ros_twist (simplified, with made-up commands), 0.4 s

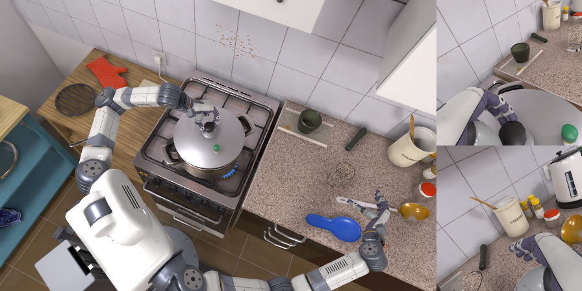R 738 -457 340, 45 79 -42, 88 -48 5, 96, tips 15 -11 123, 21 104 125, 4 105 126, -13 105 121, -28 103 103. L 505 135 389, -5 -36 -93, -99 15 -1, 34, tips 15 -22 124, 24 -70 126, 6 -71 125, -10 -43 56, -22 -42 51. Base. Camera 116 -257 1326, 34 29 -89, 72 -69 5

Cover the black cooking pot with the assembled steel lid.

right_twist: {linear: {x: 0.000, y: 0.000, z: 0.000}, angular: {x: 0.00, y: 0.00, z: 0.00}}
right_gripper: {position: 0.096}
right_thumb: {thumb_x: 0.000, thumb_y: 0.000, thumb_z: 0.000}
right_index: {index_x: 0.000, index_y: 0.000, index_z: 0.000}
right_middle: {middle_x: 0.000, middle_y: 0.000, middle_z: 0.000}
right_ring: {ring_x: 0.000, ring_y: 0.000, ring_z: 0.000}
right_little: {little_x: 0.000, little_y: 0.000, little_z: 0.000}
left_twist: {linear: {x: 0.000, y: -0.003, z: -0.040}, angular: {x: 0.00, y: 0.00, z: 0.00}}
left_gripper: {position: 0.019}
left_thumb: {thumb_x: 0.000, thumb_y: 0.000, thumb_z: 0.000}
left_index: {index_x: 0.000, index_y: 0.000, index_z: 0.000}
left_middle: {middle_x: 0.000, middle_y: 0.000, middle_z: 0.000}
left_ring: {ring_x: 0.000, ring_y: 0.000, ring_z: 0.000}
left_little: {little_x: 0.000, little_y: 0.000, little_z: 0.000}
cmd_vel: {linear: {x: 0.000, y: 0.000}, angular: {z: 0.000}}
